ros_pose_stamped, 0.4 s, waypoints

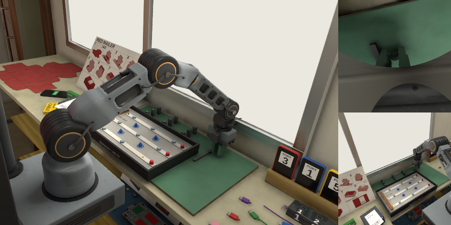R 606 -130 37, 0 0 -100, 0 -100 0, 17. Base. Camera -227 -667 698, 63 62 -47, 72 -69 6
pose: {position: {x: 0.6056, y: -0.1302, z: 0.0368}, orientation: {x: 1.000, y: 0.002, z: 0.001, w: 0.000}}
gripper: {position: 0.0167}
base: {forward: 0.0000, left: 0.0000, turn_left: 0.000}

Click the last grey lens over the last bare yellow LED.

pose: {position: {x: 0.5439, y: -0.0961, z: 0.0796}, orientation: {x: 1.000, y: 0.002, z: 0.000, w: 0.000}}
gripper: {position: 0.0000}
base: {forward: -0.0001, left: 0.0000, turn_left: 0.000}
